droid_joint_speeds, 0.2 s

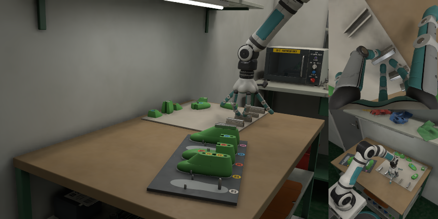R joints 7 42 100 -1 38 -96, 603 -63 46, 0 -1 -100, 0 100 -1, 31, tips 0 -24 147, 109 -35 133, 14 19 147, -14 19 147, -113 -37 129. Torso joints 743. Base. Camera 135 1314 385, 52 -82 -23, -84 -54 3

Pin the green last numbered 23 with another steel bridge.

[0.00, 0.06, -0.01, 0.00, -0.04, 0.00, 0.87, 0.000, 0.015, 0.000, 0.000, 0.000, 0.000, -0.011, -0.014, 0.000, 0.014, -0.014, 0.000, 0.000, 0.000, 0.000, 0.000, 0.000, 0.000, 0.00]
